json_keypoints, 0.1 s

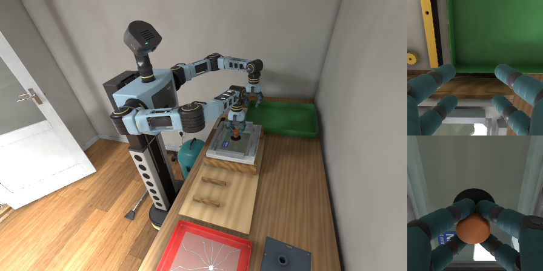R 454 82 133, -1 -8 -100, 100 0 -1, 0, tips 20 -7 129, 19 9 129, -19 10 130, -19 -13 130. L 504 321 179, 0 0 -100, 100 0 0, 38, tips 19 27 131, 19 -27 131, -19 -27 131, -19 27 131. Base. Camera 623 -715 756, -33 72 -61, 94 33 -11
{"right": {"points": [454.5, 91.2, 252.9, 443.7, 81.7, 133.4, 463.8, 81.7, 133.3], "thumb": [20.3, -7.4, 129.1], "index": [18.6, 8.8, 129.3], "middle": [-18.6, 9.7, 129.9], "ring": [-18.6, -13.3, 130.2]}, "left": {"points": [503.8, 321.9, 299.0, 532.7, 321.4, 179.0, 474.6, 321.5, 179.1], "thumb": [18.6, 27.1, 131.5], "index": [18.6, -27.1, 131.0], "middle": [-18.6, -27.1, 131.0], "ring": [-18.6, 27.0, 131.2]}, "base": [0.0, 0.0, 0.000]}

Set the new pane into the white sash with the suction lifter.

{"right": {"points": [453.9, 89.8, 253.4, 443.2, 80.3, 133.8, 463.2, 80.2, 133.7], "thumb": [18.2, 2.8, 124.1], "index": [18.6, -9.5, 119.8], "middle": [-18.6, -10.2, 118.9], "ring": [-18.6, 7.1, 120.2]}, "left": {"points": [503.6, 321.8, 299.2, 532.5, 321.4, 179.2, 474.5, 321.5, 179.2], "index": [18.6, -27.0, 131.0], "middle": [-18.6, -26.9, 131.0], "ring": [-18.6, 27.4, 131.1]}, "base": [-0.2, 0.0, 0.000]}
